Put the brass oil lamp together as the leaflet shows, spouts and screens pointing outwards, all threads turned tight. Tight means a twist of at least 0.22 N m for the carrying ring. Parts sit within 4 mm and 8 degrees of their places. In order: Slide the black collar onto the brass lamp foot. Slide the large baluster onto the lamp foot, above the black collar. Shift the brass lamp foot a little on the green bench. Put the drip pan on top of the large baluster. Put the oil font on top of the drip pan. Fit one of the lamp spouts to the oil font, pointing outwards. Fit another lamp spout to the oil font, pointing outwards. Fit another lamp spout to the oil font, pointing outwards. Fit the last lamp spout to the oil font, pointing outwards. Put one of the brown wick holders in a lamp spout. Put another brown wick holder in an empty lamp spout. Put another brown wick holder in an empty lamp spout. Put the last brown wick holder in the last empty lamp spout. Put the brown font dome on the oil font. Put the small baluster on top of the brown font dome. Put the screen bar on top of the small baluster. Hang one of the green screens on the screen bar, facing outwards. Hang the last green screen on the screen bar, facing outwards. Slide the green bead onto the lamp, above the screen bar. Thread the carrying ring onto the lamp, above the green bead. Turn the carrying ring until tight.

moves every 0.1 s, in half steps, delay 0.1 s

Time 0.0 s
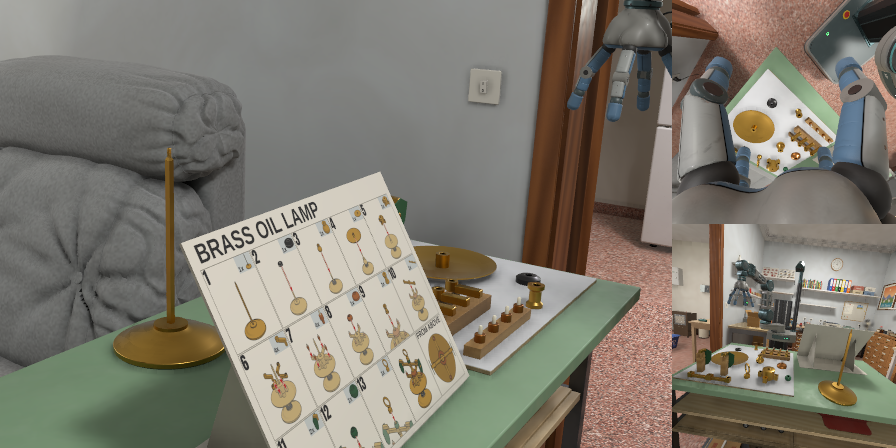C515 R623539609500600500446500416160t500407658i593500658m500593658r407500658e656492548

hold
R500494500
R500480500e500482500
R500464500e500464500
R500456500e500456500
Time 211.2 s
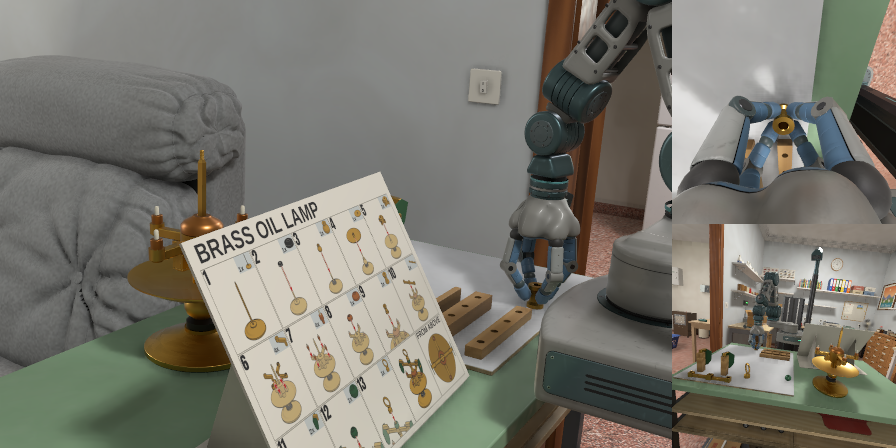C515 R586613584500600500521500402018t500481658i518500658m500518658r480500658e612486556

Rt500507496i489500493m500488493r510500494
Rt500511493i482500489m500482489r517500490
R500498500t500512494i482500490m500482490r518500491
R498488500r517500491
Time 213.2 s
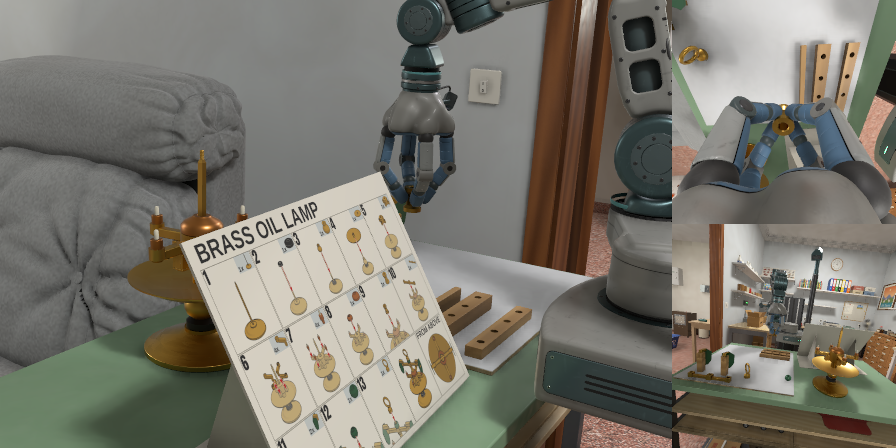C515 R530571574501600501518501402014t500483657i515500657m500516657r482500657e594483551

R408454465500502500500
R406456460500502500500
R407458458500502500500
R409458457500502500500
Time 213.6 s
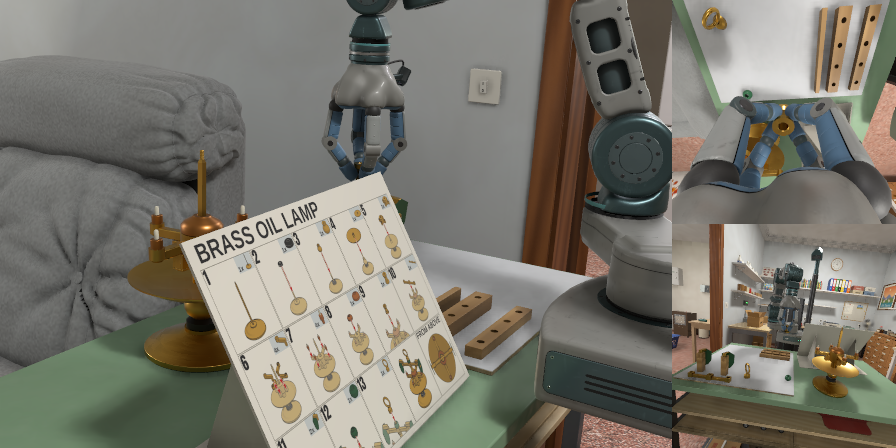C515 R507560565500600500516500401014t500483657i515500657m500516657r482500657e575486549

R410458455
R410460453500502502500
R414462454
R431470460500502500500
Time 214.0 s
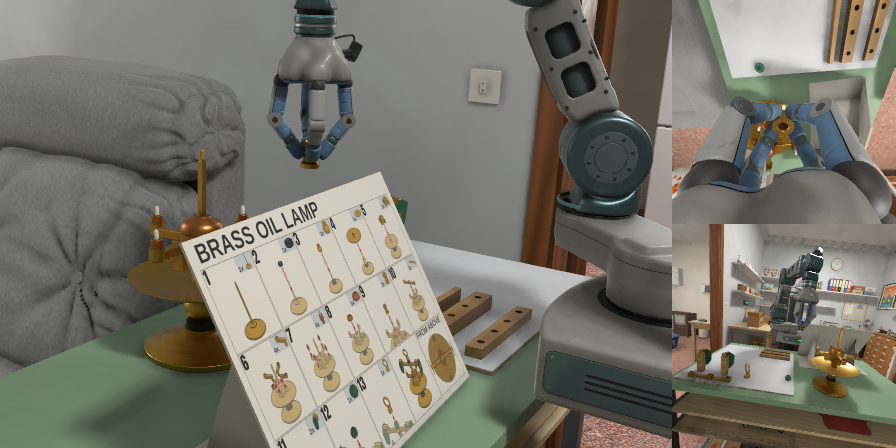C515 R490552556500600500515500401014t500483657i515500657m500516657r482500657e561489547

R446476467e439498460
R453480471e447486445
R458484470e453482436
R468490476e463482436
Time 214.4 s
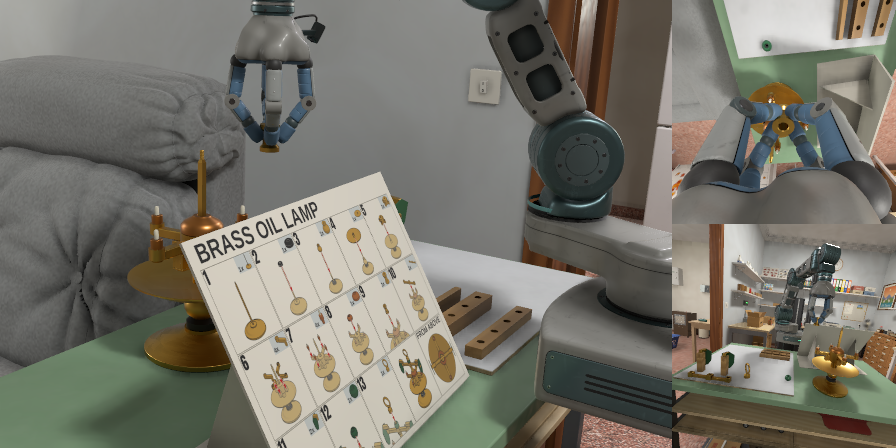C515 R477545548501600500514500401014t500483657i515500657m500516657r482500657e547490539

R478494481502502502500e471486438
R481496483e473492437
R483498484e478496444
R484500482
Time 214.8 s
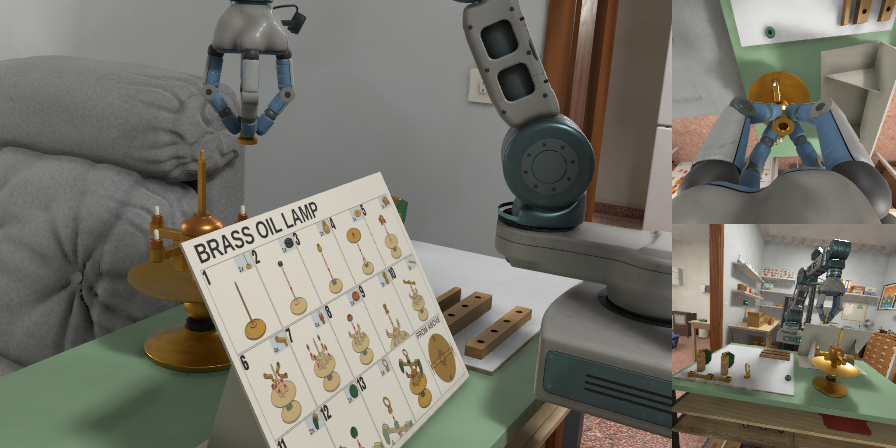C515 R470542544500600500513500401014t500483657i515500657m500516657r482500657e539488526

R485498486
R484494490
R472488477
R457484464
